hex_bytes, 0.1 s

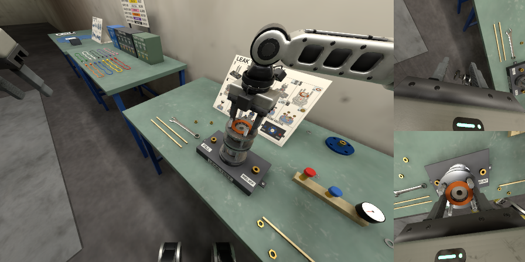R 140 274 295, 1 100 0, 70 -1 -72, 63. L -392 158 283, -5 96 27, 98 0 20, 49. Base. Head 0 46. Camera 1280, 0 72 70, 100 0 0

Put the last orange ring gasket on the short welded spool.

8008008008008008007448008008008008008008EE800800800800800
